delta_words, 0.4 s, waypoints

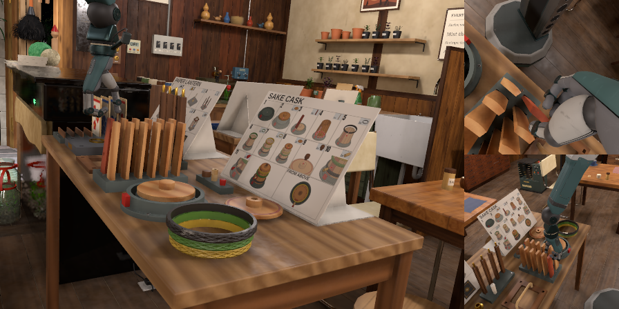R -287 132 1073, 51 80 31, -68 60 -42, 11, tips 16 45 122, 23 70 99, 5 72 105. Base. Camera 323, 2 20 98, 100 -9 0

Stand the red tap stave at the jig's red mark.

R down 35 away 1 open 1t500500500i500500499m500500500
